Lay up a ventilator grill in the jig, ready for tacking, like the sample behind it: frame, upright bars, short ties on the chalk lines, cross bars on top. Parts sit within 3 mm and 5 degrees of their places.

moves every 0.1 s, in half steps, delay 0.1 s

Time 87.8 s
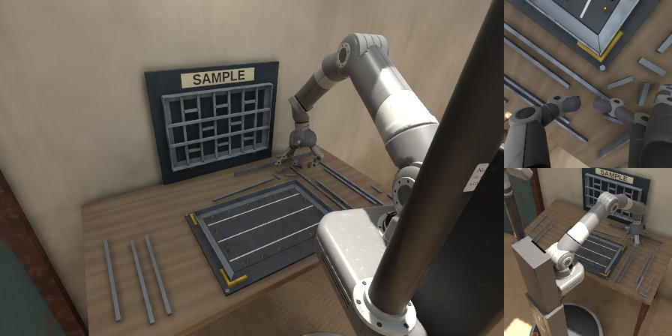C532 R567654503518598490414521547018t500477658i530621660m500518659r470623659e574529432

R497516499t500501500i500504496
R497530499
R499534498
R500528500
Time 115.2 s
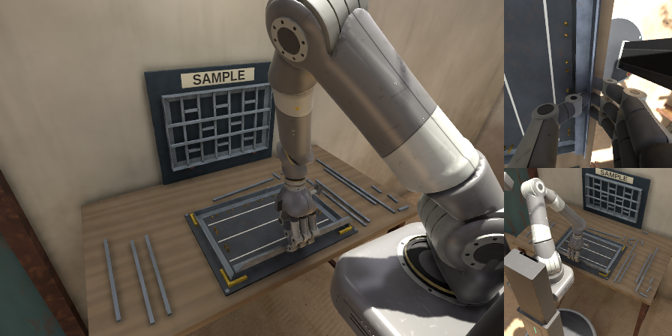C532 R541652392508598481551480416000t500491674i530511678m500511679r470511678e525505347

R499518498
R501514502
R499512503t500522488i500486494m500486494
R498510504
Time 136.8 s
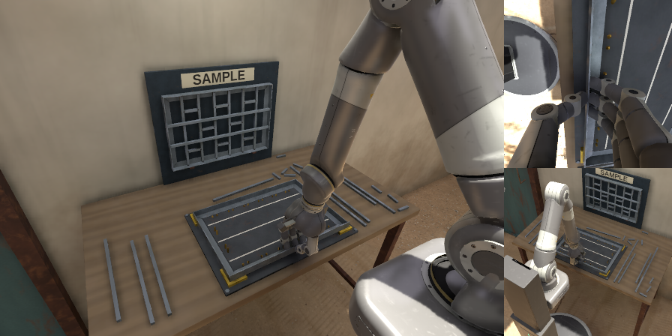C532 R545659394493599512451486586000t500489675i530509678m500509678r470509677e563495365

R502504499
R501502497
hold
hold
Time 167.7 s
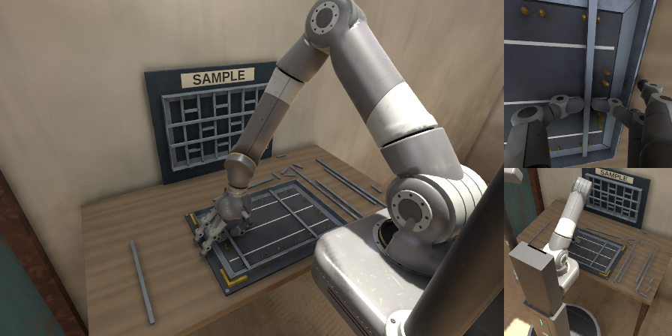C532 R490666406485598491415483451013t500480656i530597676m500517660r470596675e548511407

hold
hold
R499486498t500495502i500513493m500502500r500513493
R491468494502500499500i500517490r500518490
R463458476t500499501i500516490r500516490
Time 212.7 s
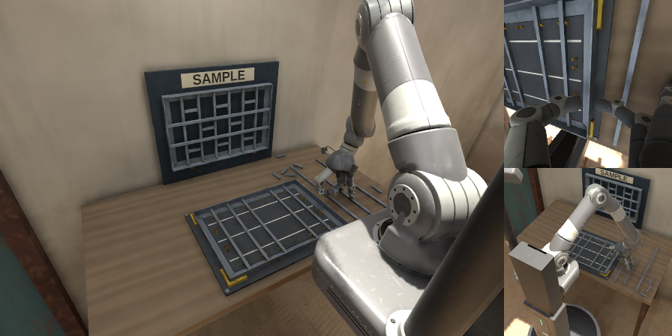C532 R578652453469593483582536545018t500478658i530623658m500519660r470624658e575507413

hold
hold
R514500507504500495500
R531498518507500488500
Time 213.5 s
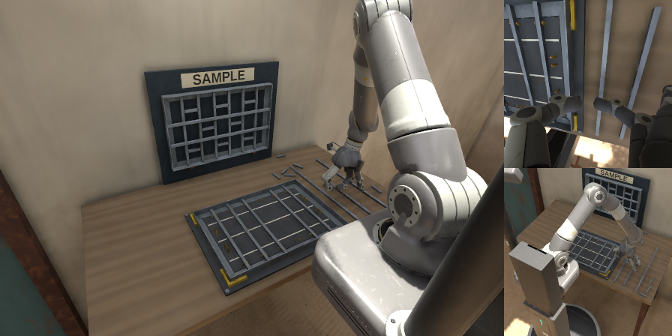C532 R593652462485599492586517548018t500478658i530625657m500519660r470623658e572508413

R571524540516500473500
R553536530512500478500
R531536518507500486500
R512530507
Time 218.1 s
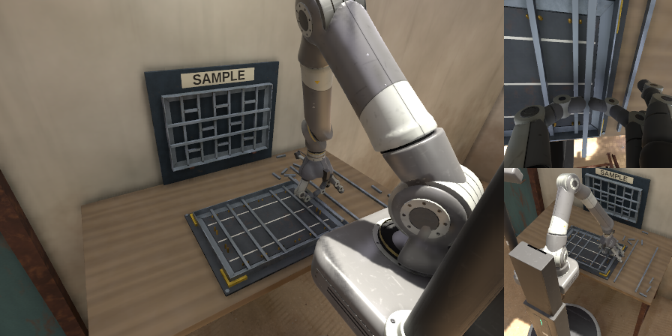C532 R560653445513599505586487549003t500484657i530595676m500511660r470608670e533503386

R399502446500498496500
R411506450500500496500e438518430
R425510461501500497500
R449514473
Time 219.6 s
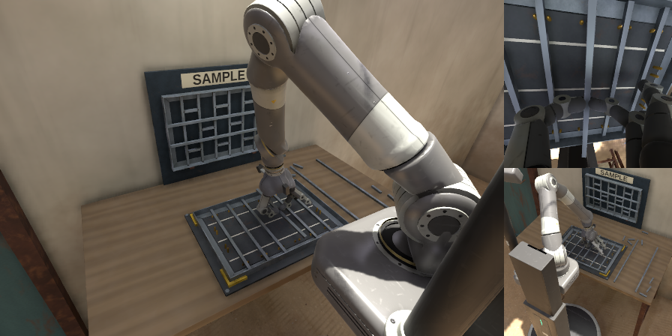C532 R533657430517598506585482550003t500484657i530595676m500511660r470608670e517508369

R500498500
hold
R500500500
R499506498
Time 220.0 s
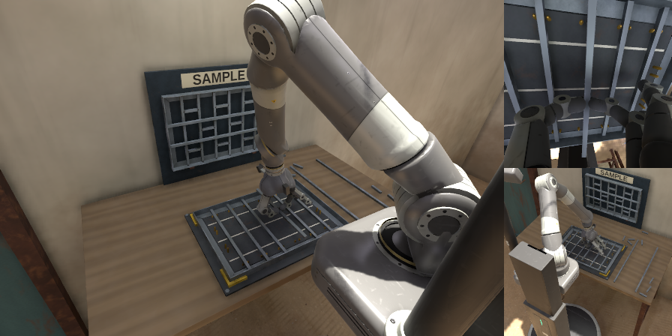C532 R533657430517598506585482550003t500484657i530595676m500511660r470608670e517509369

R497510499
R498514501
R498514501
R498512504
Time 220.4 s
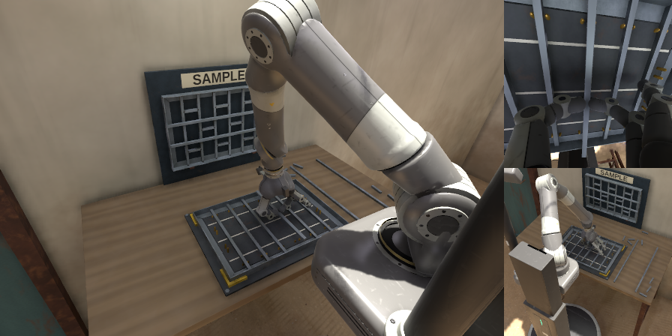C532 R533660430517598505585482550003t500484657i530595676m500511660r470608670e516511371

R498510504501500502500
R500512500504500502500
R502514499504500502500
R502514499504500502500
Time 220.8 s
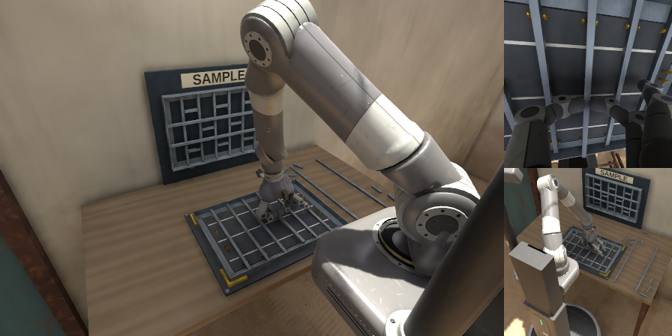C532 R533663431516598507585482550003t500484657i530595676m500511660r470608670e516512373

R502512499
R501508497501500502500
R499504498
R500502500
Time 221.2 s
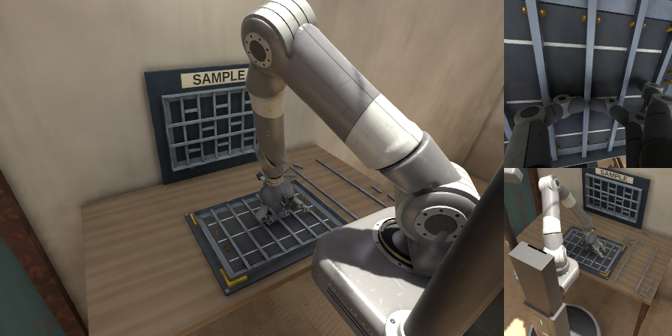C532 R533666431515598509585483550003t500484657i530595676m500511660r470608670e516512375

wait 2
R502502499t500511494m500482489
Rt500504498m500493497
Rt500499500m500501500
Rt500498500m500502500
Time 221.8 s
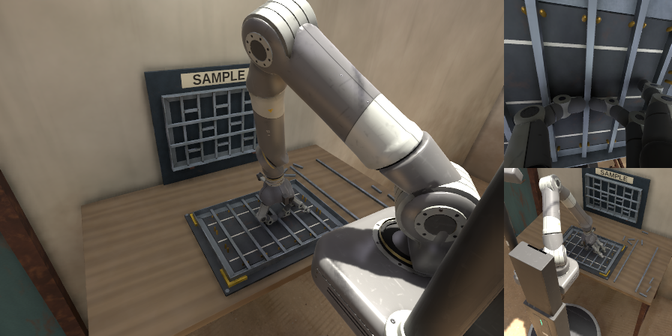C532 R533666431515599509585483550005t500484657i530595676m500512661r470608670e517512375

Rt500496500m500502499
Rt500495500m500502499
Rm500502499
Rt500496501
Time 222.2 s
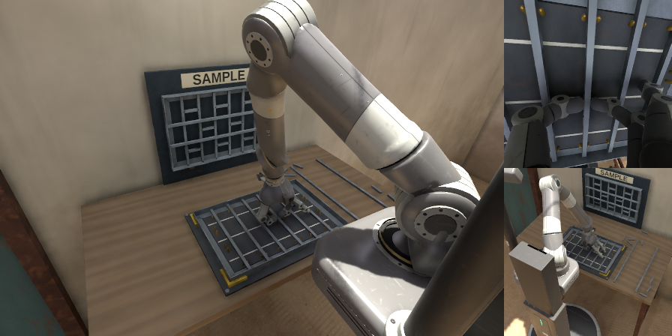C532 R533666431515599509585483550010t500481656i530595676m500515660r470608670e517512375

Rt500496501
hold
Rt500496502
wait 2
R500482500t500495503i500514493m500504500r500508494
R509464503t500494503i500517491r500512491
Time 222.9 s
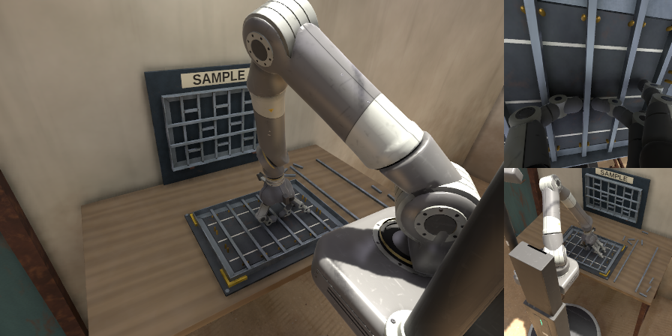C532 R533665431515599508585483550014t500478657i530595676m500516660r470608670e517511374

R545454514500502500500t500500501i500517490r500512490
R582456528499504503500t500503500i500516489r500509493
R604474535498506504500i500514490r500507494
R609490537498506501500i500511492
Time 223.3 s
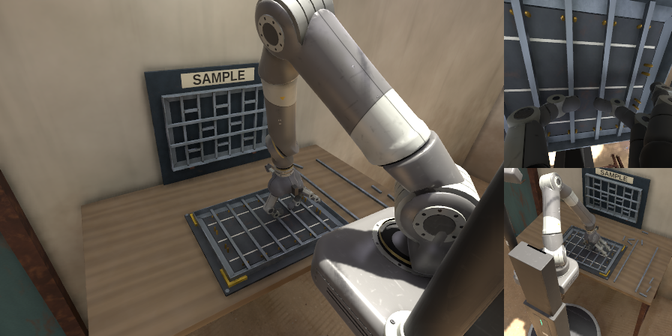C532 R545656435513599508586484548019t500477658i530616664m500519660r470621660e528504380

R610498534498504501500
R610500534499504503500i500502498
R614500536499506503500
R611498536499506503500i500502498
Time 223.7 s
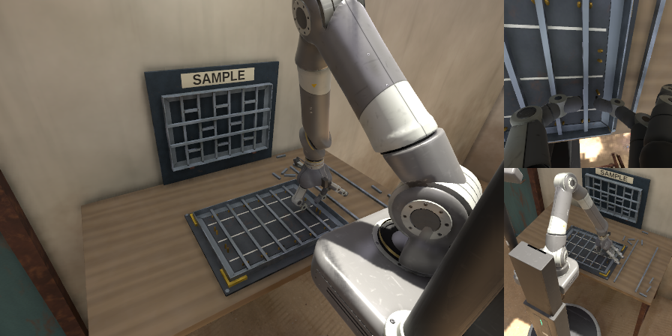C532 R570656442512599507588486545018t500478658i530623659m500519660r470624657e545502394

R608498535499506503500i500503497
R611500536498506501500
R613500534497506502500
R611500536499506503500i500504496
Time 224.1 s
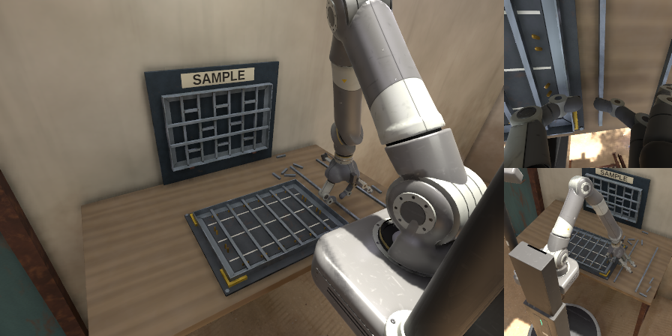C532 R595656450510599504590489541018t500478658i530622660m500519660r470624657e561503405

R611500536499504503500
R610500534499504503500
R611498536499506503500
R611500536499506503500
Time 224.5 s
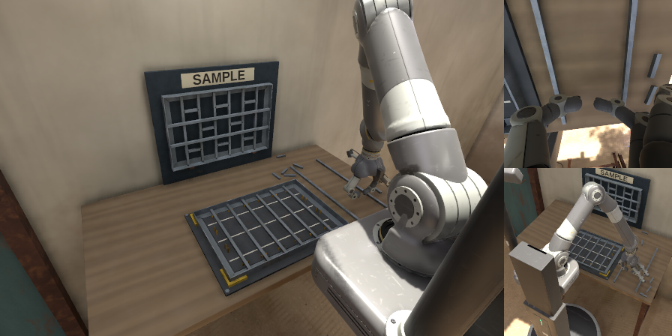C532 R620656458507600503592492538018t500478658i530622659m500519660r470624657e578508414

R611500536501506502500
R608502535501506502500
R595510529
R579518523500504500500
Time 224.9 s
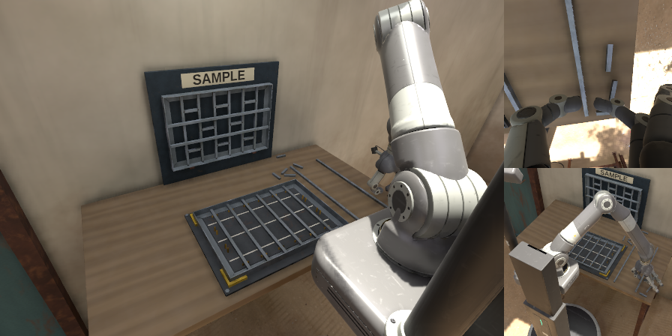C532 R644656466505600502594494534018t500478658i530622659m500519660r470624657e592516420

R550522515
R525520510
R509512503500500500500
hold
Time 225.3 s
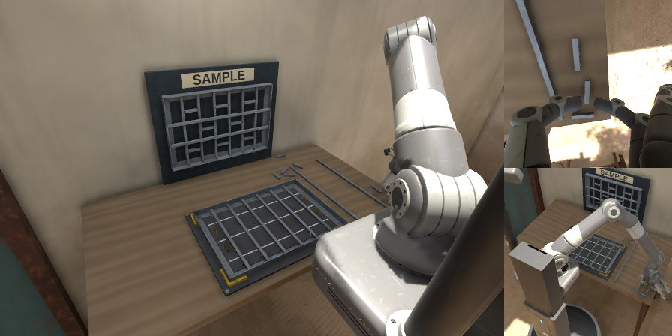C532 R654661469505600501594495533018t500478658i530622659m500520660r470624657e598522423

hold
R498498501502500499500
hold
hold
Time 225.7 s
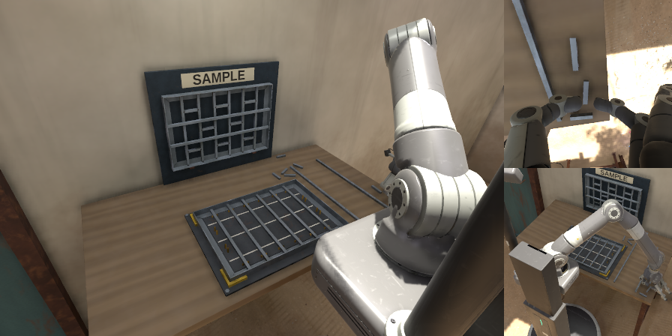C532 R654661469505600502594495533018t500478658i530622659m500520660r470625657e597521423

R497518499
R496532498
R496534498
R499526498
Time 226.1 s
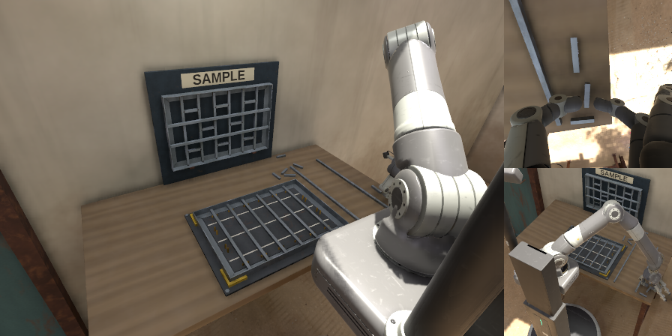C532 R654665469505600501594495533018t500478658i530622659m500520660r470625657e598524425

R500518500
R500514500
R500508500
hold
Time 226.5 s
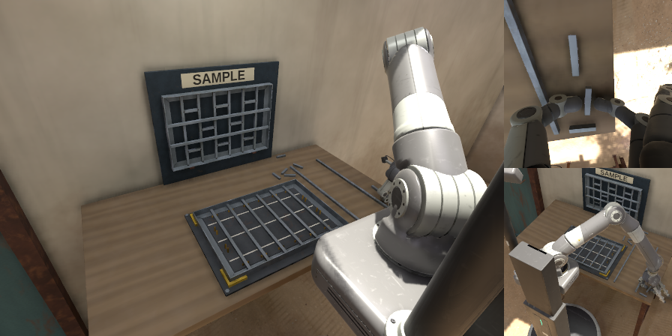C532 R653669468505600502594495533017t500479657i530622659m500519660r470625657e599526426

hold
Rt500504501i500503497m500495500
hold
Rm500495500
Rt500503501i500503497m500495500
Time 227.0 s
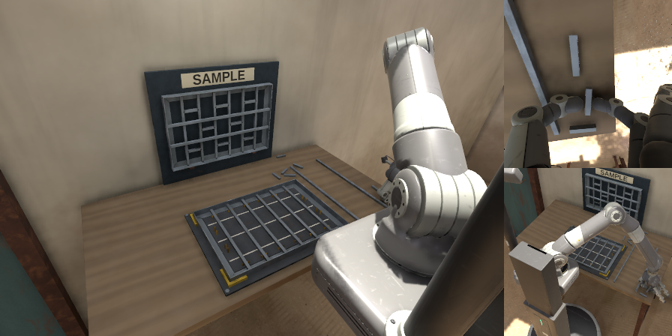C532 R653669468505600502594495533011t500482657i530621660m500516660r470625657e599526426

Rt500503501m500495500
Rm500499500
Rt500501499i500503497m500496497
Rt500506496i500500499m500487492r500496503
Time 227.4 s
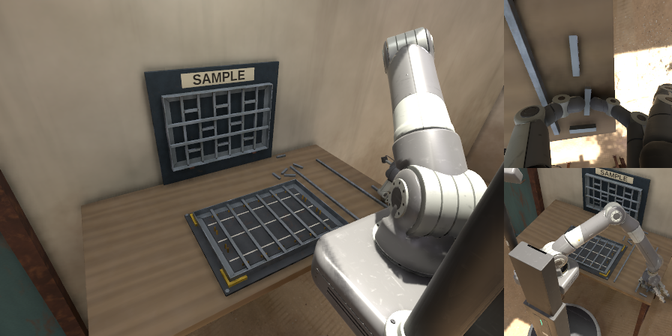C532 R653669468505600502594495533007t500483658i530621661m500513661r470625657e599526426

Rt500511492i500497503m500478485r500493506
Rt500513492i500494505m500478485r500492506
Rt500514493i500494505m500478486r500492506
Ri500493505r500492506
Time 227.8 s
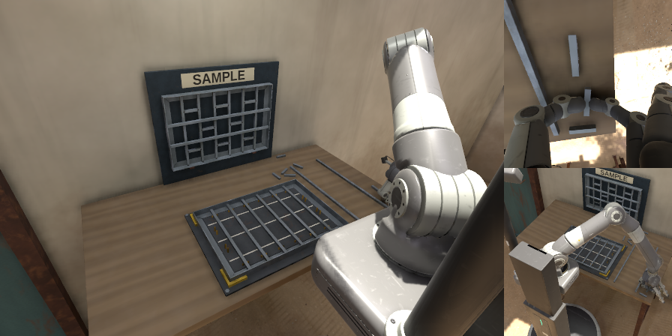C532 R654669468505600502594495533004t500484656i530616665m500511659r470617663e599526426

Rr500492505
Ri500496503m500477486r500492505
Ri500496503r500492505
R500492500r500492505
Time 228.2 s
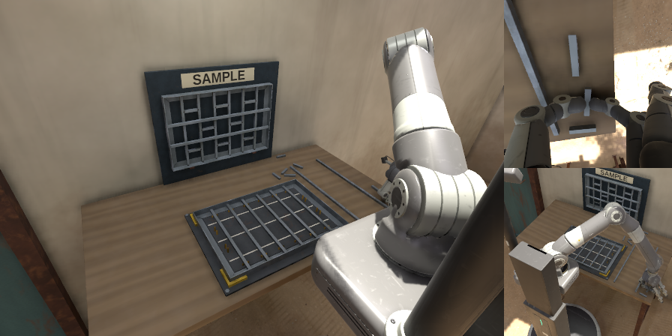C532 R654669468505600502594495533003t500485656i530610669m500511659r470608669e599526426

R499474498i500499501r500492505
R479454490500508500500r500493504
R448440474498522497500e429454479
R420448461495534496500e400458478
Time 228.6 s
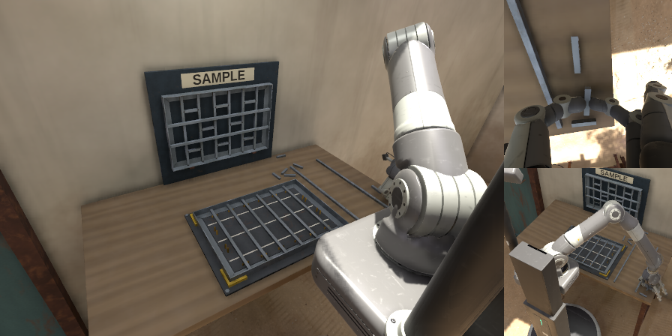C532 R650662467505600501596494528003t500485657i530607671m500511660r470599675e592519422

R401472454492542495500e394472480
R398490449492546495500e394484480
R395498448492546495500
R393500448491546497500
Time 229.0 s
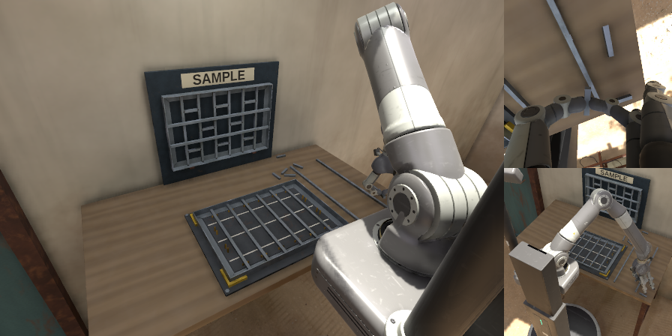C532 R629656456508600495600492496003t500485657i530606671m500511660r470598675e569514417

R394502447491546497500
R397502447492546498500
R395500448490546499500
R395500448491544501500
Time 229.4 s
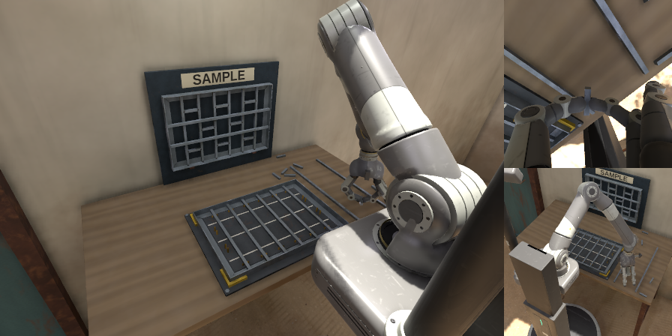C532 R606656445507599487592488462003t500485657i530606671m500511660r470598675e548514410

R395502448491544501500
R398500449491546501500
R398502449492546503500
R405504452492542503500
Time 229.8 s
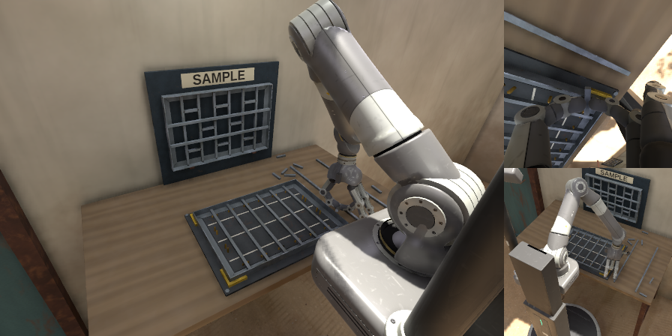C532 R582656433501598480573485433003t500485657i530606671m500511660r470598675e534514400

R418508458492536503500
R436514467493528504500
R461518480496516505500
R481514493499508503500
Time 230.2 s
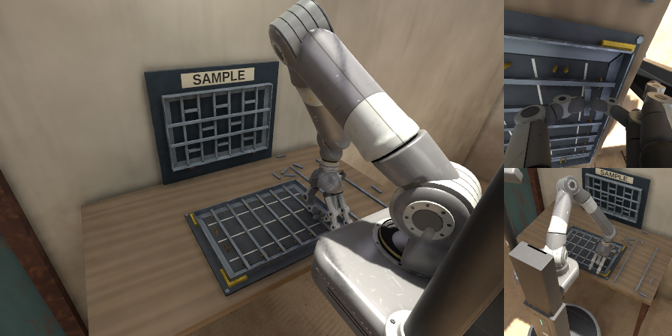C532 R565659424493597476554483418003t500485657i530606671m500511660r470598675e528516395

R494506499
R499502498
R502500499
hold
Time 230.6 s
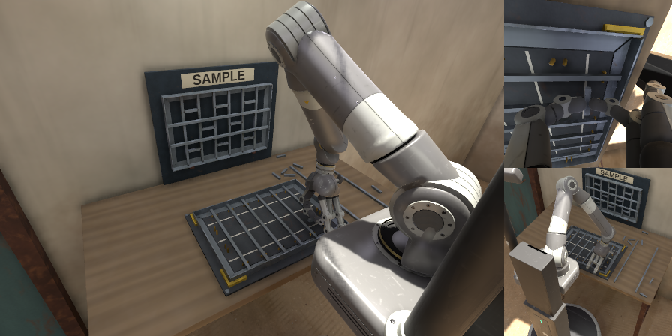C532 R564660424492597476552483416003t500485657i530606671m500511660r470598675e527516395

R501502502
R501508502
R503514501
R502514499
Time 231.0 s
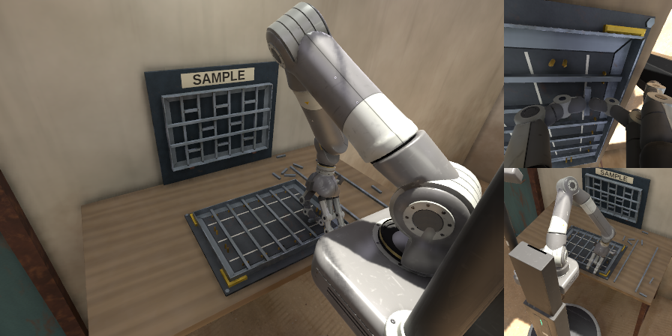C532 R564661424492597476552483416003t500485657i530606671m500511660r470598675e527517396

R500510500499500498500
R501508502501500494500
R501508502507500488500
R500508500512500482500
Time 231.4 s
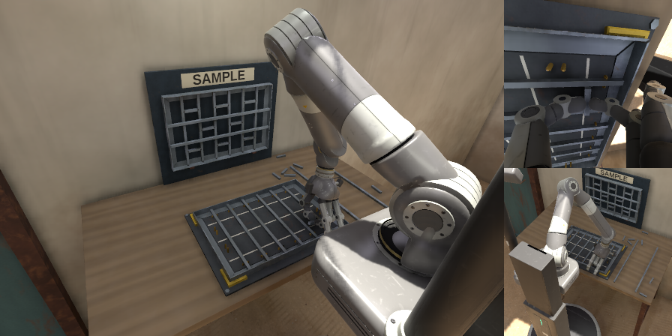C532 R564664424495597477552482416003t500485657i530606671m500511660r470598675e524520395

R499508498511500481500
R499506498509500485500
R497506499507500488500
hold
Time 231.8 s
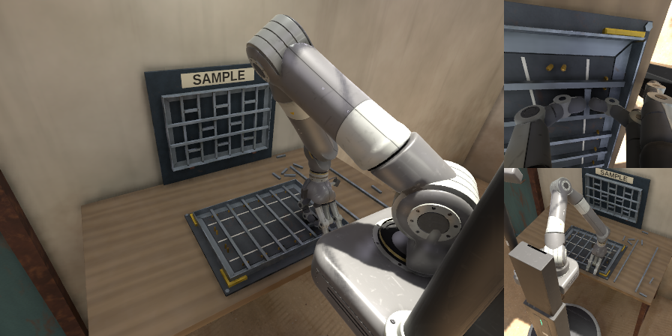C532 R564666424507598484550483415003t500485657i530606671m500511660r470598675e516522387

hold
R500502500
hold
hold
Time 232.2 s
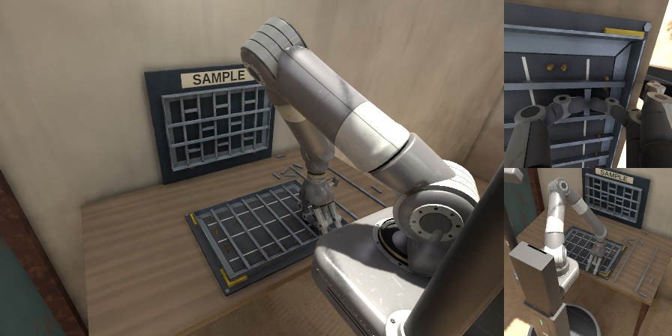C532 R564666424509598485549483415003t500485657i530606671m500511660r470598675e516522387

Rt500507496i500501499m500488493
Rt500500499i500501500m500499500
Rt500498500m500501500
Rt500497500i500501499m500502500
Rt500496500m500503499
